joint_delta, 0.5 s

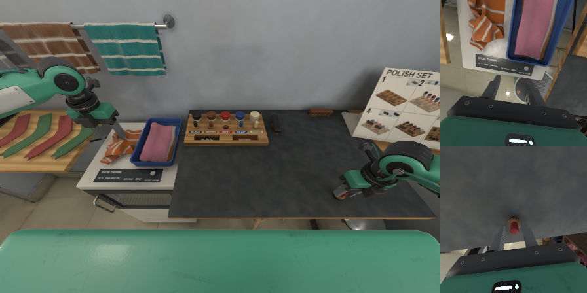R joints 78 100 -92 139 -100 79 -140, 314 -428 895, 0 0 -100, 1 -100 0, 36. L joints 112 73 -107 119 97 -90 45, 477 381 1009, 0 0 -100, 0 -100 0, 58. Torso joints 608. Base. Head 0 52. Camera 128 0 1392, 61 0 -79, 0 -100 0

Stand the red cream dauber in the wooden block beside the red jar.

R500500500500501500500484 B500500500
